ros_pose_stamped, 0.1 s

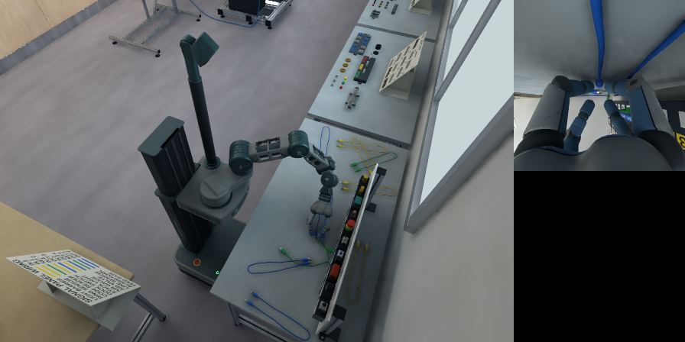R 557 68 33, 11 -80 -59, 75 -32 57, 32, tips 0 -26 158, 26 0 157, 0 25 157, -26 0 157. Base. Camera 589 -611 1385, -27 53 -81, 90 44 -1
pose: {position: {x: 0.5574, y: 0.0682, z: 0.0326}, orientation: {x: 0.800, y: 0.394, z: -0.144, w: 0.428}}
gripper: {position: 0.0322}
thumb: {thumb_x: 0.0000, thumb_y: -0.0257, thumb_z: 0.1576}
index: {index_x: 0.0256, index_y: 0.0000, index_z: 0.1575}
middle: {middle_x: 0.0000, middle_y: 0.0255, middle_z: 0.1573}
ring: {ring_x: -0.0256, ring_y: 0.0000, ring_z: 0.1572}
base: {forward: 0.0000, left: 0.0000, turn_left: 0.000}

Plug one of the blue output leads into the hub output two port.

pose: {position: {x: 0.5575, y: 0.0684, z: 0.0285}, orientation: {x: 0.800, y: 0.396, z: -0.143, w: 0.427}}
gripper: {position: 0.0260}
thumb: {thumb_x: 0.0000, thumb_y: -0.0207, thumb_z: 0.1576}
index: {index_x: 0.0206, index_y: 0.0000, index_z: 0.1575}
middle: {middle_x: 0.0000, middle_y: 0.0205, middle_z: 0.1573}
ring: {ring_x: -0.0216, ring_y: 0.0000, ring_z: 0.1572}
base: {forward: 0.0002, left: 0.0000, turn_left: 0.000}
